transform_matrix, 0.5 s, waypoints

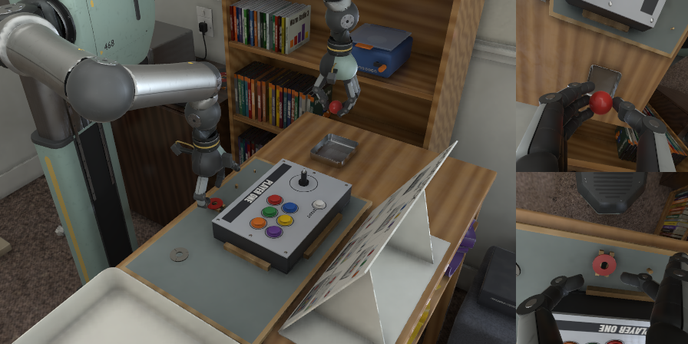R 406 -101 54, 0 3 -100, -7 100 3, 49, tips 0 -34 130, 23 99 133, 0 33 131, -23 102 129. L 606 214 179, 1 0 -100, -100 -3 -1, 30, tips 0 23 145, 23 -19 146, 0 -25 147, -23 -19 146. Base. Camera 911 -903 819, -35 72 -60, 91 42 -2
right matrix: -0.997 -0.072 -0.002 0.406 -0.072 0.997 0.034 -0.101 -0.001 0.034 -0.999 0.054; gripper: 0.049; thumb: 0.000 -0.034 0.130; index: 0.023 0.099 0.133; middle: 0.000 0.033 0.131; ring: -0.023 0.102 0.129
left matrix: 0.032 -0.999 0.006 0.606 -0.999 -0.032 -0.004 0.214 0.005 -0.006 -1.000 0.179; gripper: 0.030; thumb: 0.000 0.023 0.145; index: 0.023 -0.019 0.146; middle: 0.000 -0.025 0.147; ring: -0.023 -0.019 0.146
base: 0.000 0.000 0.000

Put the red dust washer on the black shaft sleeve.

right matrix: -0.997 -0.071 0.001 0.406 -0.071 0.997 0.038 -0.097 -0.004 0.038 -0.999 0.047; index: 0.023 0.102 0.129
left matrix: 0.032 -0.999 0.006 0.606 -0.999 -0.032 -0.003 0.212 0.003 -0.006 -1.000 0.180; gripper: 0.015; thumb: 0.000 0.020 0.144; middle: 0.000 -0.018 0.145; ring: -0.023 -0.018 0.146
base: 0.000 0.000 0.001
